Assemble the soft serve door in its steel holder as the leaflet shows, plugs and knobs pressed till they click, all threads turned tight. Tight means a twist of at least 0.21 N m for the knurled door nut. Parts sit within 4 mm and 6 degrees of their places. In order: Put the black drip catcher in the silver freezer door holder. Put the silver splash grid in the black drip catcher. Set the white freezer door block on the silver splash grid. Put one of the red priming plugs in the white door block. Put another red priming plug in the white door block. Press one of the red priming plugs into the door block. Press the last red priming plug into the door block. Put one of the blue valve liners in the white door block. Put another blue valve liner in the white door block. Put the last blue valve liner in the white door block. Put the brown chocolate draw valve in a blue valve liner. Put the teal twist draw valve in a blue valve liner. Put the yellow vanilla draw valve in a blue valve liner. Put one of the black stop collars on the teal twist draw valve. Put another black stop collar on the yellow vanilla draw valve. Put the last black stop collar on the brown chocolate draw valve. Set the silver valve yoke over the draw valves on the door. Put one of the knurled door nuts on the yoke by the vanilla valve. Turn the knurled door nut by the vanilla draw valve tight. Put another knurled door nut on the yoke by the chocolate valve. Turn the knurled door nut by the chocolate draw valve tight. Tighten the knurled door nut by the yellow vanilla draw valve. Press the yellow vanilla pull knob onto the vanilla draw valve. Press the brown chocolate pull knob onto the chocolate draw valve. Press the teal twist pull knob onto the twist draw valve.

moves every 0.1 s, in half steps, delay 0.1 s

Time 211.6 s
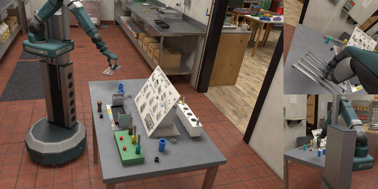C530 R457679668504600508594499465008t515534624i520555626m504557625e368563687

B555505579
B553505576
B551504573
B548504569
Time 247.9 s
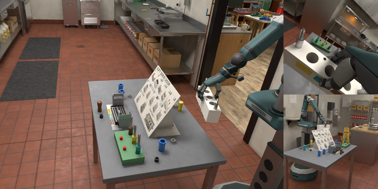C530 R595651515499600491400499499052t515513624i520579625m504580625e691541532

B468500498
B480500499
hold
B497500497
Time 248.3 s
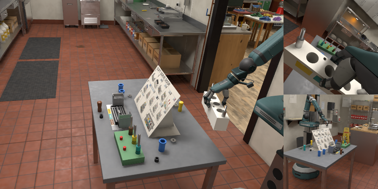C530 R599651501499600491400499499052t515513624i521579625m504580625e695541519

B495500492
B489500484
B485500477
B481501469
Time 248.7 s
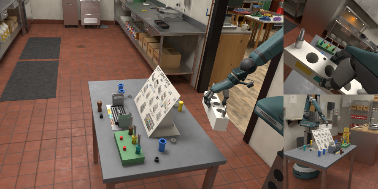C530 R600651502498600491400499502052t515513624i521579625m504580625e696541517

R500494502498502500500 B477501462
R501494502 B472501457
R502494499501500502500 B468501452
B465502445
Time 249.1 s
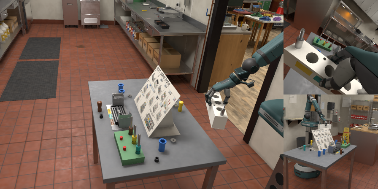C530 R602651505497600490401499513052t515513624i521579625m504580625e699541509

B462502440
B459503436
B455503432
B453503428
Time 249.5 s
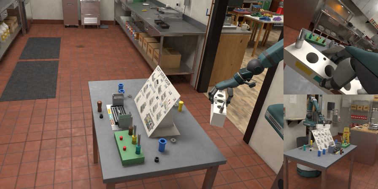C530 R607651510495600492405498530052t515513624i521579625m504580625e703541497

R503496501 B451504425
B449504421
B447504419
B446504417
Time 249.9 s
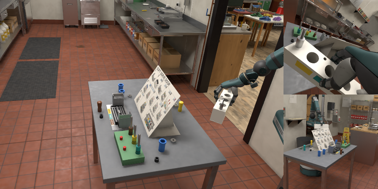C530 R615651514493600493414498551052t515513624i521579625m504580625e705541480

B445505415
B444505415
B444505415
B444505415
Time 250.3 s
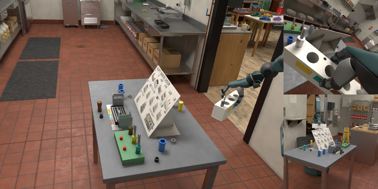C530 R624651516492600495429498571052t515513624i521579625m504580625e703541460

B445505416
B446505418
B448505419
B449504422
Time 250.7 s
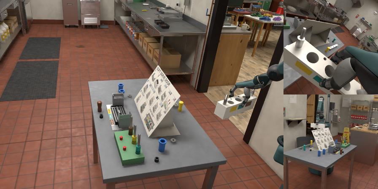C530 R633651516491600497449498586052t515513624i521579625m504580625e695541442

B451504426
R500494500 B453504428
B455504431
B458503437
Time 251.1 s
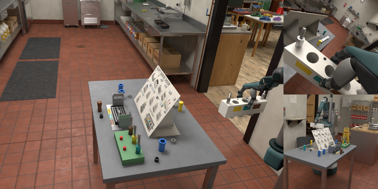C530 R641651514491600499470498596052t515513624i521579625m504580625e685541428

B462503442
B465503447
B468502454
R500494498 B472502461
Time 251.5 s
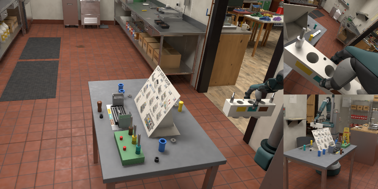C530 R648651511491600501489498599052t515513624i521579625m504580625e675541418

B476502466
B481501473
B485501480
B489501485
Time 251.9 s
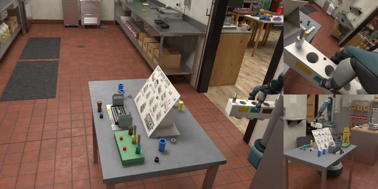C530 R650651509491600502500498600052t515513624i521579625m504580625e667541413

R500494498 B493501490
hold
hold
hold
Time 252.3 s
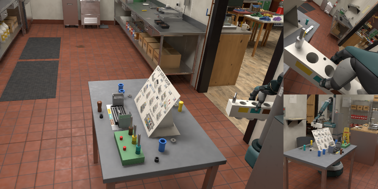C530 R650651508491600502502498600052t515513624i521579625m504580625e664541412

hold
hold
hold
hold
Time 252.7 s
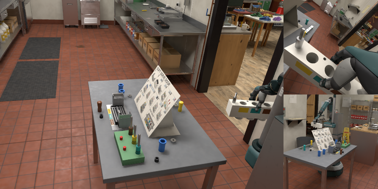C530 R650651508491600502503498600052t515513624i521579625m504580625e665541412

hold
hold
B499500500
B496500500
